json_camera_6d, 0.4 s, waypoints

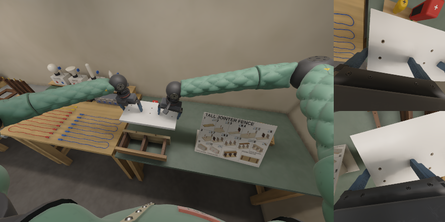R 11 24 773, -13 60 79, -97 -24 1, 110. L -219 -11 799, 14 64 75, 97 5 -22, 110. Base. Camera 862, 0 -67 -74
{"right": {"position": [0.011, 0.024, 0.773], "rotation": [-0.193, 0.765, -0.615, -0.972, -0.235, 0.013], "gripper": 0.110}, "left": {"position": [-0.219, -0.011, 0.799], "rotation": [0.182, -0.764, 0.619, 0.973, 0.049, -0.225], "gripper": 0.110}, "base": [0.000, 0.000, 0.000]}

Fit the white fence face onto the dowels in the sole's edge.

{"right": {"position": [-0.033, 0.093, 0.707], "rotation": [-0.189, 0.774, -0.604, -0.968, -0.249, -0.017], "gripper": 0.110}, "left": {"position": [-0.241, 0.062, 0.733], "rotation": [0.190, -0.772, 0.607, 0.965, 0.032, -0.262], "gripper": 0.109}, "base": [0.000, 0.000, 0.000]}
